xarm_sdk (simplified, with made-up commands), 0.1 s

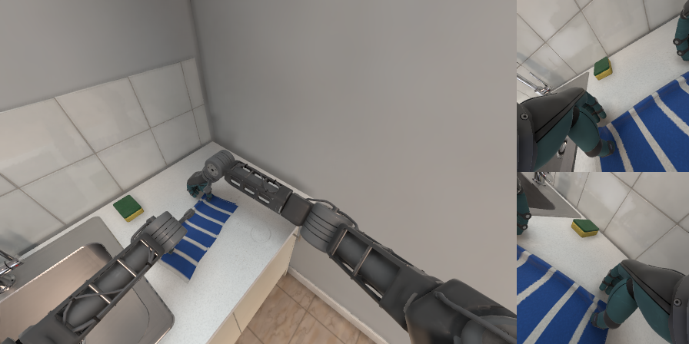R 739 -204 932, 0 0 -100, 90 45 0, 46, tips 15 16 124, 21 77 126, 4 77 125, -12 78 122. L 640 -6 931, 0 1 -100, -90 -44 -1, 45, tips 15 -17 124, 21 -77 125, 4 -77 125, -13 -77 121. Base. Camera 222 -53 1553, 54 -46 -70, -65 -76 0
right.set_servo_cartesian([739.4, -203.9, 932.4, 179.9, -0.2, 116.4])
right.set_gripper_position(403)
right.move_thumb(15.0, 16.4, 124.3)
right.move_index(21.1, 77.0, 125.6)
right.move_middle(4.1, 76.8, 125.2)
right.move_ring(-12.4, 77.6, 121.7)
left.set_servo_cartesian([639.9, -6.2, 931.3, -179.7, 0.4, -63.6])
left.set_gripper_position(400)
left.move_thumb(15.2, -16.6, 123.9)
left.move_index(21.1, -76.9, 125.4)
left.move_middle(3.6, -76.6, 124.9)
left.move_ring(-12.6, -77.5, 121.5)
base.move(0.0, 0.0, 0.0)

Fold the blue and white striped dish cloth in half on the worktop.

right.set_servo_cartesian([753.1, -197.2, 931.4, 179.9, -0.2, 116.4])
right.move_thumb(15.3, 16.4, 123.9)
right.move_index(21.1, 77.4, 124.9)
right.move_middle(4.0, 77.3, 124.6)
right.move_ring(-12.4, 77.7, 121.7)
left.set_servo_cartesian([654.2, 1.3, 930.3, -179.7, 0.4, -63.6])
left.set_gripper_position(399)
left.move_thumb(15.0, -16.7, 123.9)
left.move_index(21.1, -76.8, 125.5)
left.move_middle(3.5, -76.7, 124.9)
left.move_ring(-12.1, -77.2, 121.9)
base.move(-0.1, 0.0, 0.0)
